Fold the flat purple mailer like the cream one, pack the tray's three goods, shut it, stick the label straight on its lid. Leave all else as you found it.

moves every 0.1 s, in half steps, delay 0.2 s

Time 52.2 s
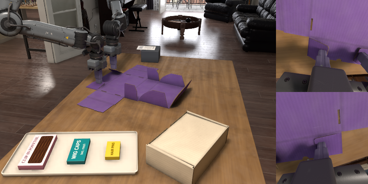C527 R451633539500600501451501413000e375548501 L467627567500600500451500413000e470548650

L499526502
L499520506
L499516506
hold
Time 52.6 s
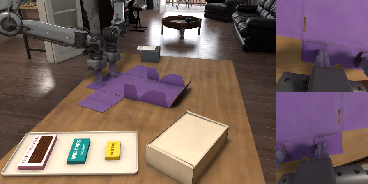C527 R451633539500600501451501413000e375548501 L466633566500600500451500413000e473548649

L499516506
hold
L499512504
L500494500
L507474494501500498510
L529456477499500494500
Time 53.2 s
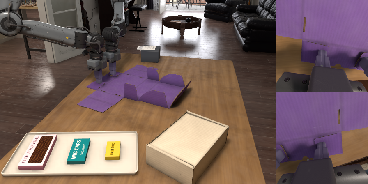C527 R451633539500600501451501413000e375548501 L466633566500600499451499413000e472548649

L555456462496500491525
L575472460493500487500
L587488469492500485540
L590500491492500483540
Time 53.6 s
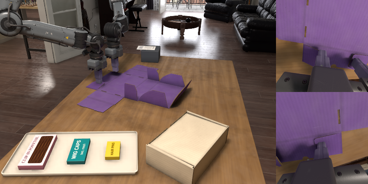C527 R451633539501600501451501413000e375548501 L474625560505600497451500413000e472549646

L587506512490500484540e581472522
L586514525490500486540e579466529
L577522523493500487540e565468522
L547538516496500493540e544480504
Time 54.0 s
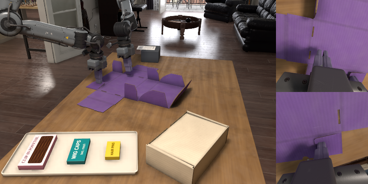C527 R451633539500600501451501413000e374548501 L494625559516598491451500413019e488544650

R496514499498500500500 L518548506497500497529e522494491
R495494503495500495500 L500538502e508500490
R492472510494500491510 L497522503e503500495
R489464513492498485507
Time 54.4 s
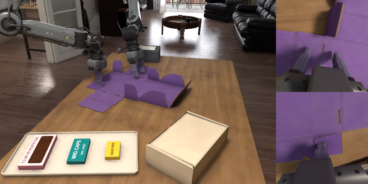C527 R451633539501600500451500413000e375548498 L503633562521597488452500413070e494542649

R484472512490500482500
R480480511490500482500e570486420
R477484514492500483500e581490444
R471490515490500484505e596494463
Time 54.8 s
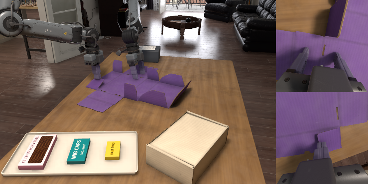C527 R449626542513599493451500413006e386545481 L503634562522597488452500412070e494542649

R472494513490500484500e613496484
R474496510490500484500e619500507
R480498503493500489500e571506522
Re500512525
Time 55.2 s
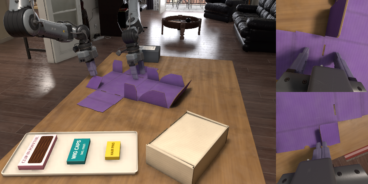C527 R444624545526596486451500413004e409544476 L503634562522597488452500412070e494542649

R492502500498500500500e458516524
Re446514525
Re442512526
Re419514533
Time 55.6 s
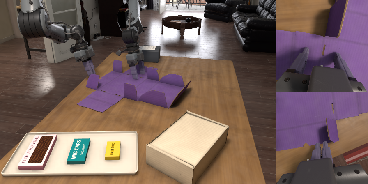C527 R442623545529594484451500413008e407546480 L503634562521597488452500412070e494541649

Re423510532
Re433506530
Re432504534
Re431500539
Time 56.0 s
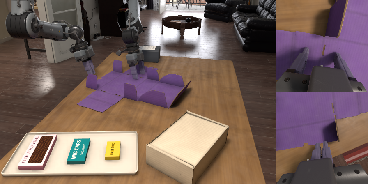C527 R442623545529594484451500413008e390548488 L503634562521597488452500413070e494541649

Re434498542
Re437494546
Re438492550
R498500499e441488553
